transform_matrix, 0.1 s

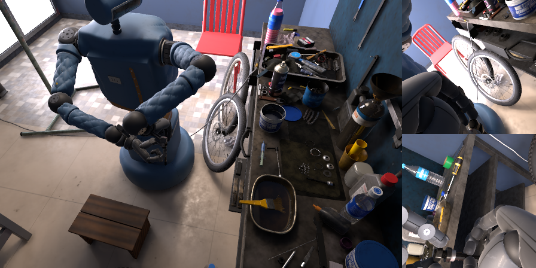R 506 312 87, -42 91 3, 81 39 -44, 0, tips 17 36 108, 24 52 109, 6 45 63, -14 43 56. L 508 308 141, 0 0 -100, 98 -18 0, 13, tips 17 -32 124, 25 -62 124, 6 -62 124, -13 -40 67. Camera 1057 563 876, -63 -13 -76, -20 98 0
right matrix: 0.409 0.808 -0.423 0.506 0.160 0.393 0.905 0.312 0.898 -0.438 0.032 0.087; gripper: 0.000; thumb: 0.017 0.036 0.108; index: 0.024 0.052 0.109; middle: 0.006 0.045 0.063; ring: -0.014 0.043 0.056
left matrix: 0.184 0.983 0.002 0.508 0.983 -0.184 0.002 0.308 0.003 0.002 -1.000 0.141; gripper: 0.013; thumb: 0.017 -0.032 0.124; index: 0.025 -0.062 0.124; middle: 0.006 -0.062 0.124; ring: -0.013 -0.040 0.067

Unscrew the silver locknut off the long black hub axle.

right matrix: 0.409 0.808 -0.423 0.506 0.160 0.393 0.906 0.312 0.898 -0.438 0.032 0.087; thumb: 0.023 0.051 0.102; index: 0.023 0.033 0.090; ring: -0.013 0.043 0.056
left matrix: -0.274 0.962 0.000 0.507 0.962 0.274 0.002 0.310 0.002 0.000 -1.000 0.142; gripper: 0.000; thumb: 0.019 -0.046 0.119; index: 0.024 -0.055 0.122; middle: 0.006 -0.056 0.121; ring: -0.013 -0.040 0.064
